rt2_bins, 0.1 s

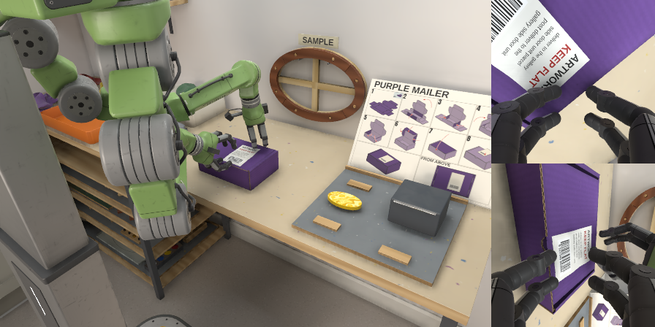R 443 -25 112, 82 3 -57, 57 2 82, 35, tips 18 -26 146, 18 25 146, -18 26 146, -18 -26 147. L 592 -37 93, 20 3 -98, 66 73 16, 27, tips 18 22 147, 18 -21 146, -18 -22 147, -18 22 147. Base. Camera -288 -741 682, 65 56 -51, 63 -78 -7

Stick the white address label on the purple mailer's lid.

0 117 126 130 128 128 120 183 128 128 128 128 128 128 128 128 128 128 128 128 125 127 129 128 128 128 171 128 128 128 128 128 128 128 128 128 128 128 128 128 128 128
